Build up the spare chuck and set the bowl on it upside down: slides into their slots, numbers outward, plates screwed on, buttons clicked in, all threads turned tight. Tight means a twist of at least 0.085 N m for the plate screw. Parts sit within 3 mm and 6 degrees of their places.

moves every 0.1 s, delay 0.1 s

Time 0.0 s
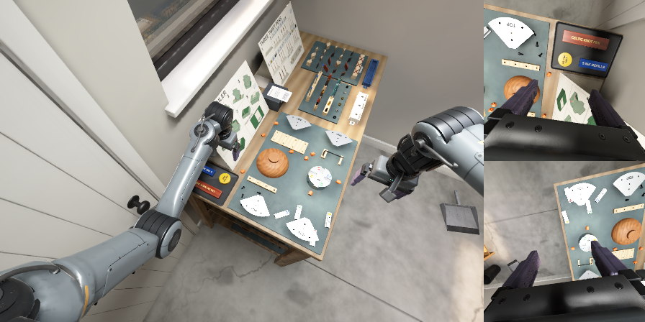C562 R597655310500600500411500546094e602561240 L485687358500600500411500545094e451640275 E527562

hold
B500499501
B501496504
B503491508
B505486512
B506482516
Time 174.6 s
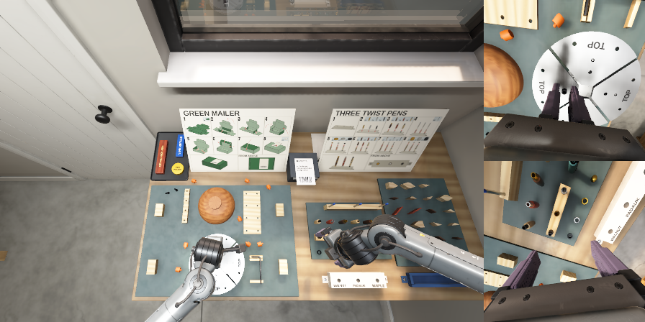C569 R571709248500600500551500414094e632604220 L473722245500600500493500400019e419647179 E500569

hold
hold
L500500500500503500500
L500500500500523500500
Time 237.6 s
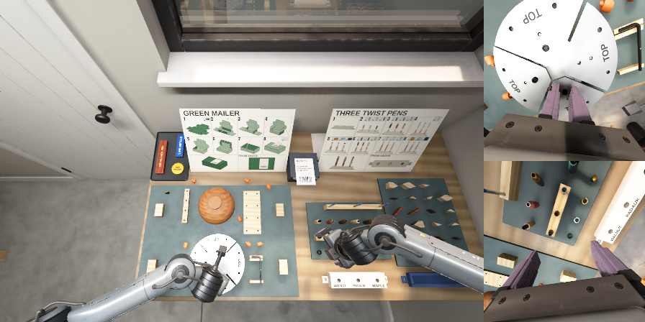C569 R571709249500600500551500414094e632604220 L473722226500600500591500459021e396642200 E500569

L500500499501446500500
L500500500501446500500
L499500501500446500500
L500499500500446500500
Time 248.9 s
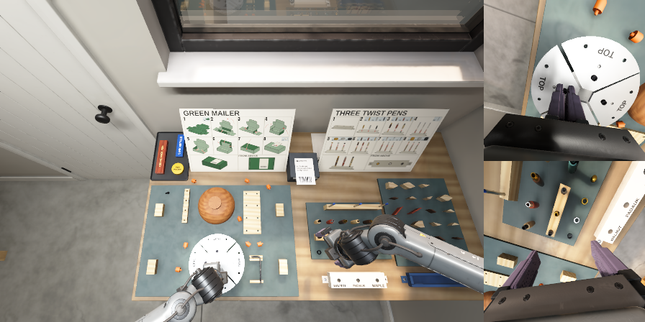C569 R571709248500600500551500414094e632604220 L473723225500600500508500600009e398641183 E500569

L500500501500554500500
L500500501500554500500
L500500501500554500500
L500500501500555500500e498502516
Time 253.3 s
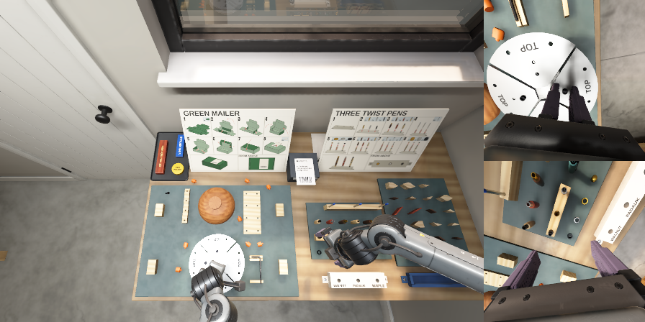C569 R571710248500600500551500414094e632605220 L473723225500600499465499407021e444637156 E500569

hold
hold
hold
hold
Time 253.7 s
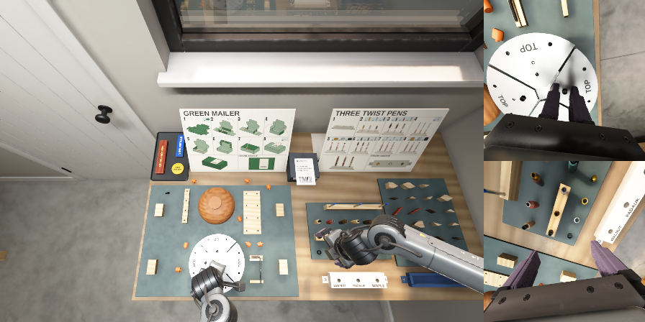C569 R571710248500600500551500414094e632604220 L473723225500600499464499407014e444637156 E500569

hold
hold
hold
L500500501501512500500e486504503
L500499501501534500500
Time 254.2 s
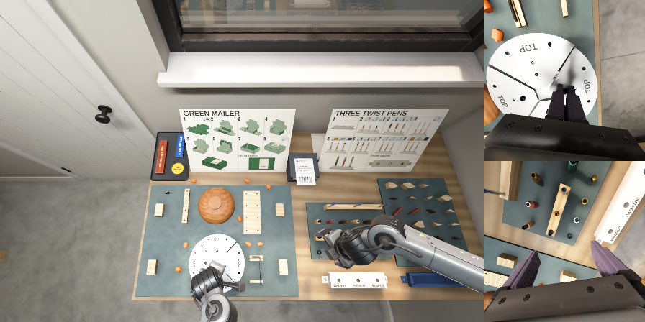C569 R571710248500600500551500414094e632605220 L473723225500600499462499408009e441637156 E500569

L500499501500550500500
L500500501500555500500e452510522
L500500501500555499500
L500500501500555499500
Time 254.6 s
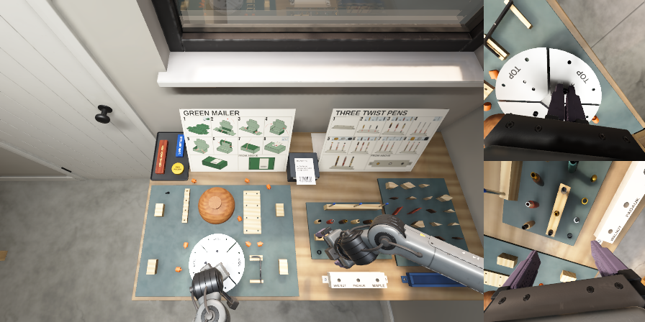C569 R571709249500600500551500414094e632604220 L473723225500600500410500457009e422641165 E500569

L500500500500555500500
L500499500500556500500
L500499500500556500500
L500499500500555500500
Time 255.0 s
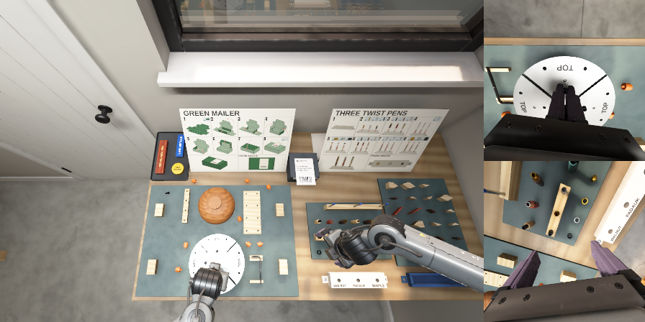C569 R571710248500600500551500414094e632604220 L473723226500600500407500538008e408642173 E500569

L500499500500555500500
L500500500500556500500
L500500501501556500500
L500500500501556500500
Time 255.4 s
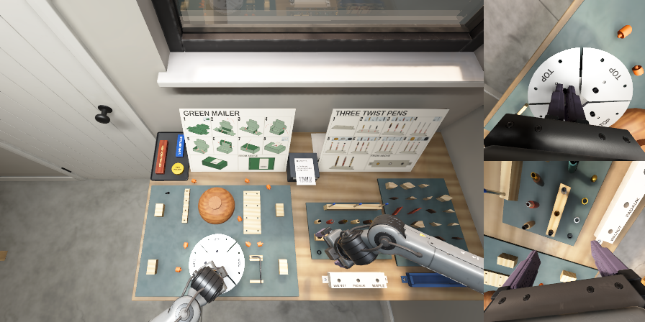C569 R571709248500600500551500414094e632604220 L473723225500600500465500594009e400641180 E500569

L500499500500555500500
L500499501500555500500
L500499501500556500500
L500500501500556500500
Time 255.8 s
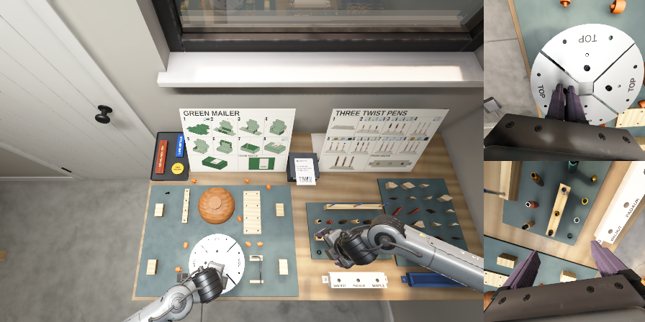C569 R571709248500600500551500414094e632604220 L473723225500600500546500589009e397641186 E500569

L501500500500555500500e496501515
L501499500500555499500
L501499500500555499500
L500499500500555500500
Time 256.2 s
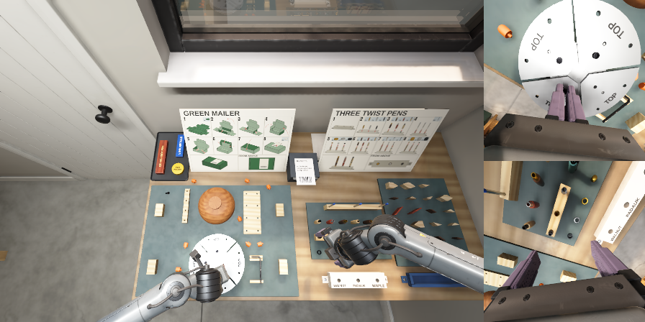C569 R571710248500600500551500414094e632605220 L473723225500600500597500525009e395641194 E500569

L501500501500553500500
L501500500500548500500
L500500500500534500500
L500500500500516500500
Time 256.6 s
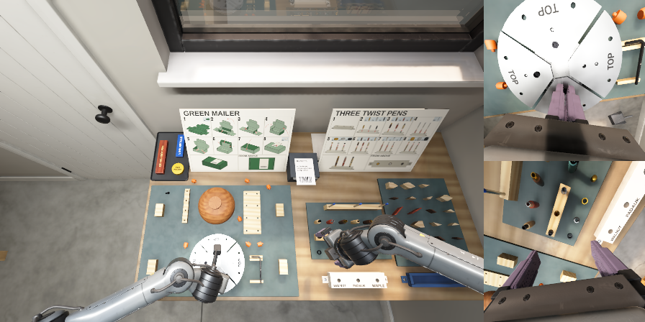C569 R571710249500600500551500414094e632605220 L473723226500600500588500452008e394642205 E500569

hold
hold
L500500500499500500512
hold
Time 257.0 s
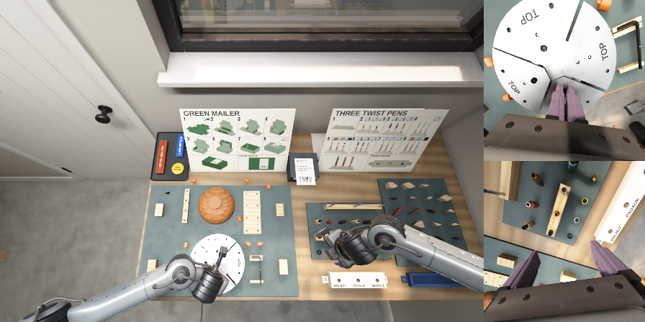C569 R571710248500600500551500414094e632605220 L473723226500600500584500445008e395642205 E500569

hold
hold
hold
hold
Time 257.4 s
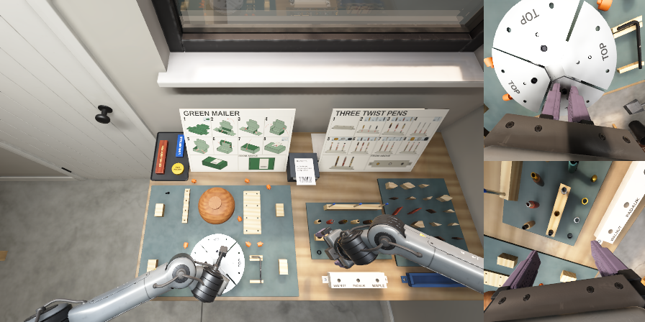C569 R571710249500600500551500414094e632605220 L473723226500600499584500445020e395642205 E500569

L500499500
L500494500
L499490502
L492491511e502502486
L482494522e500501488
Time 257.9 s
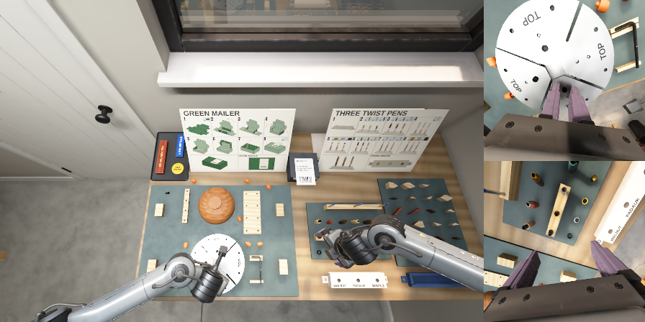C569 R571710248500600500551500414094e632605220 L473720226500600499584499445020e396643201 E500569

L478496528e500501492
L479498528e501501498
L484499521e500501501
L490499513e500501502
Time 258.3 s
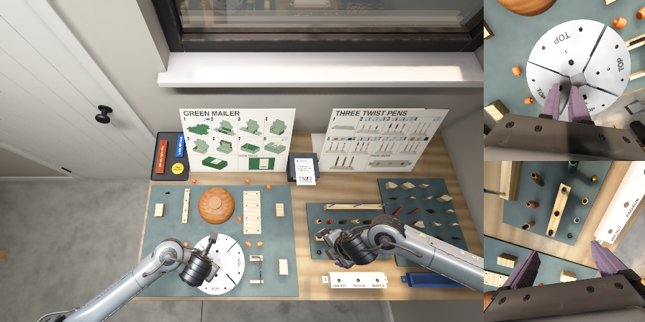C569 R571710249500600500551500414094e632604220 L464718238500600500584499445020e397643199 E500569

L495499505e500501501
L499500502e499501500
Le499501501
hold
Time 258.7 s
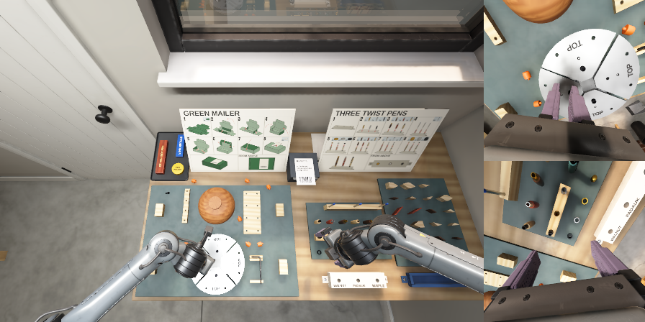C569 R571710248500600500551500414094e632605220 L462718240500600499584500445020e397643200 E500569

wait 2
Le493497512
Le487494526
Le482490540
Le477485554
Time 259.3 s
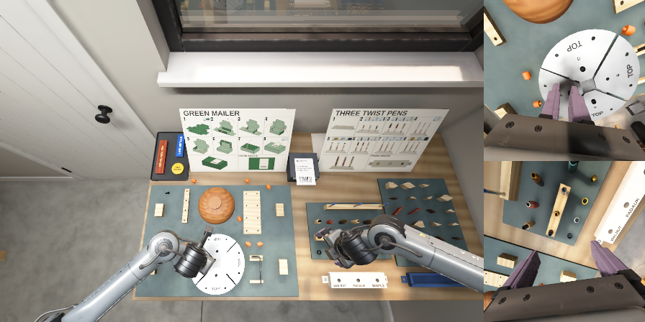C569 R571710248500600500551500414094e632604220 L463718239501600499584499445020e394641206 E500569

Le484486542
Le488486542
Le485480557
Le490483542
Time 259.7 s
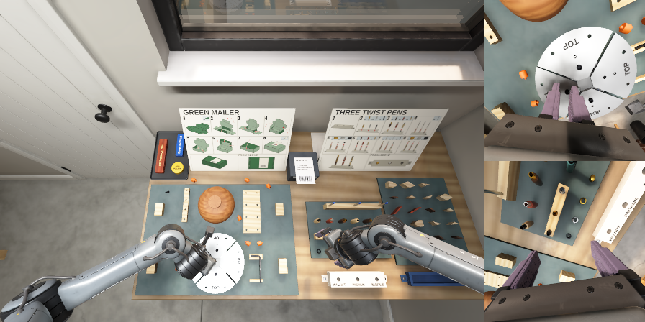C569 R571709249500600500551500414094e632604220 L462718241500600500584500445020e389636223 E500569

Le496487532
Le498486532
Le500485532
L500500500500500500500e501485531
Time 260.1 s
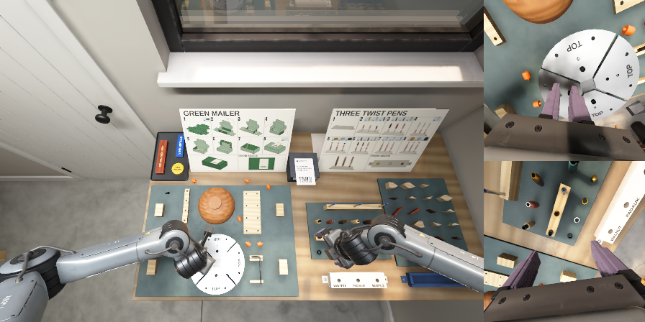C569 R571710249500600500551500414094e632604220 L462718240500600500584500445020e388630237 E500569

Le503485531
Le505485529
L500500500
hold
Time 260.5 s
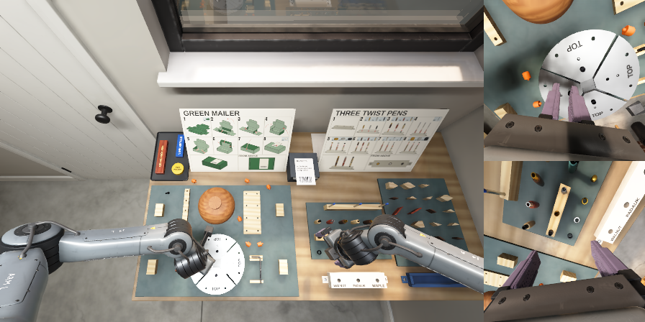C569 R571709249500600500551500414094e632604220 L462718240500600500584500445020e390624247 E500569

hold
hold
L495500507500503500500
L489502515500506501500
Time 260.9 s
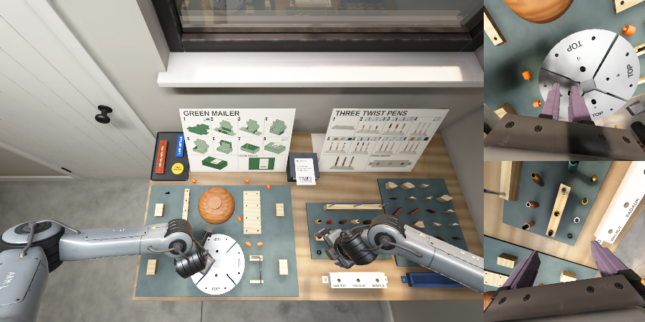C569 R571709248500600500551500414094e632604220 L461718241500600500583500444020e389624248 E500569

L480504530500511502500
L474505542499517502500
L467506551499521503500
L464506555499522503500
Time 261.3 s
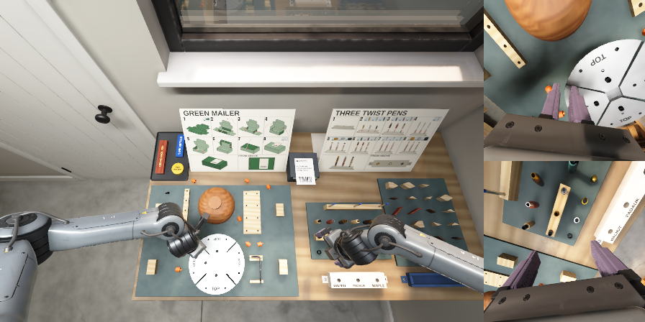C569 R571709249500600500551500414094e632604220 L450720258496600499567502426020e386617252 E500569

L463507556499523503500e498479517
L463507556498523504500
L464507556498523504500
L464506555498523503500
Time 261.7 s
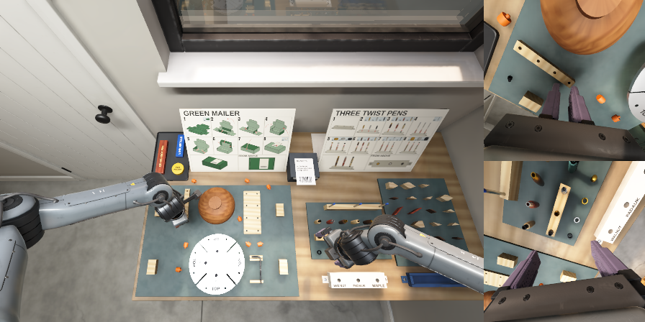C569 R571710249500600500551500414094e632604220 L434724283491600499538502408020e386609260 E500569

L466506552498522503500
L470506545498519503500
L481508530498512502500
L490510514499506501500
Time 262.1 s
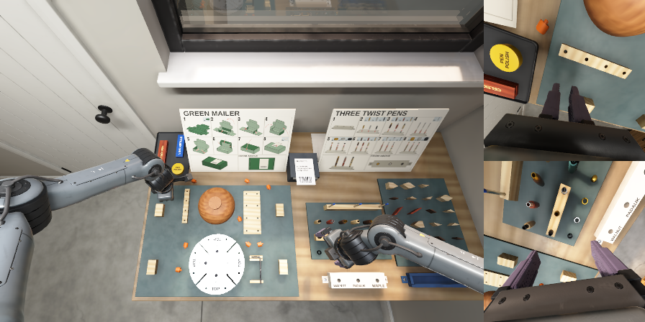C569 R571710249500600500551500414094e632605220 L421727302486599498512500401020e392606266 E500569

L497507504
hold
hold
hold
L501506500
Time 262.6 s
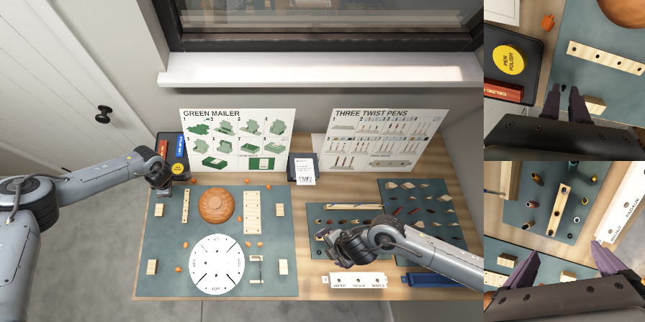C569 R571710249500600500551500414094e632605220 L421728303486599498510500401020e393607266 E500569

L501511500500499500500
L501515500
L500516500501499500500
L500513500
